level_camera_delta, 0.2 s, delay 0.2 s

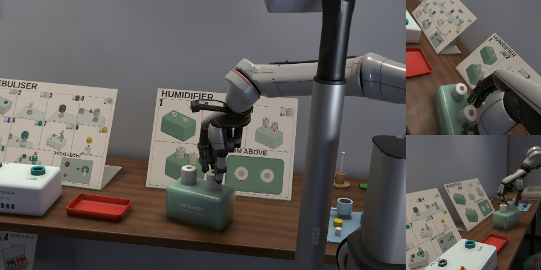R 53 541 1385, 0 100 0, -28 0 96, 46, tips 21 32 176, 34 99 178, 9 100 178, -14 57 87, -31 57 79. Camera 688, 1 31 95, 100 -5 0

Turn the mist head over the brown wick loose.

R501498502501574500499t500500500i500500500m500500500r500500505l501498505
